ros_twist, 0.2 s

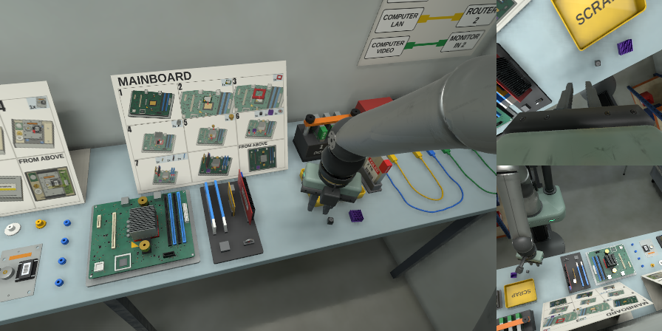R 429 -22 92, 0 0 -100, -44 -90 0, 24. Base. Camera 135 258 668, 60 -20 -78, -24 -97 6

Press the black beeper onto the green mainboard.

twist: {linear: {x: -0.004, y: -0.176, z: -0.074}, angular: {x: 0.02, y: 0.00, z: 0.18}}
gripper: {position: 0.023}
cmd_vel: {linear: {x: 0.000, y: 0.000}, angular: {z: 0.00}}
